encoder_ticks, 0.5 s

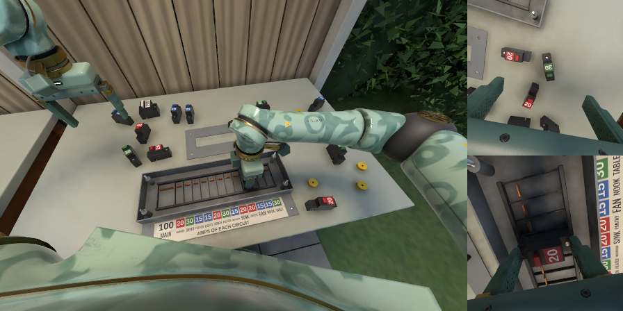R joints 84 13 -92 108 -139 108 131, 367 8 55, 0 0 -100, -94 -35 0, 66. L joints 125 80 -106 116 141 -122 102, 387 403 212, -1 0 -100, -41 91 1, 110. Torso joints 329. Base. Head 9 56. Camera 140 11 492, 55 9 -83, 15 -99 0
3004,2191,996,3280,467,3281,3538,66,3467,2961,839,3367,3654,661,3206,110,329,0,0,2048,2149,2689

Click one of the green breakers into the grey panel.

3092,2282,1053,3332,544,3337,3479,66,3466,2959,839,3367,3654,662,3207,110,329,0,0,2048,2147,2688
